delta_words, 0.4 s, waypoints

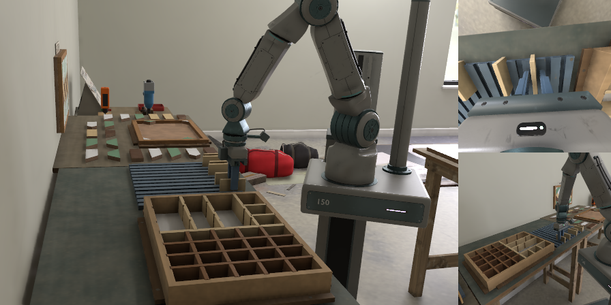R 33 473 1391, 0 100 0, 26 0 -97, 21. Base. Camera 502, 1 26 96, 100 -5 0

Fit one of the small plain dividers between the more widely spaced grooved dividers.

R right 0 close 21 B500500500
